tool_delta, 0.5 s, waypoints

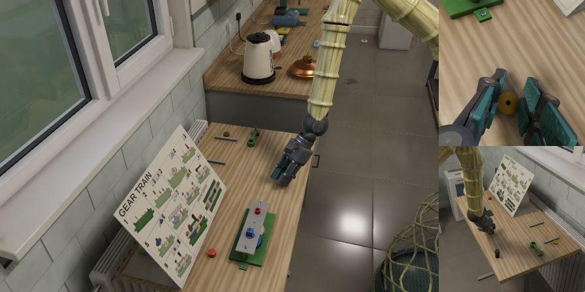R 170 892 984, -51 83 -24, -43 0 90, 27. Camera 924, -4 60 80, 100 6 0

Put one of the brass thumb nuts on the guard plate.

R511499485503500495490
